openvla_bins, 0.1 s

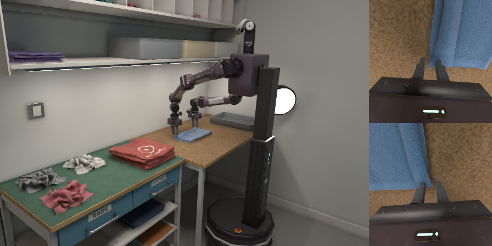R 91 26 2384, 2 97 24, -80 -13 58, 24. L -76 83 2157, 1 97 25, 80 14 -58, 24. Base. Camera 1517, 3 -96 -28

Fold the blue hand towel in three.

125 124 129 132 127 133 56 125 124 129 131 127 132 56 128 128 128
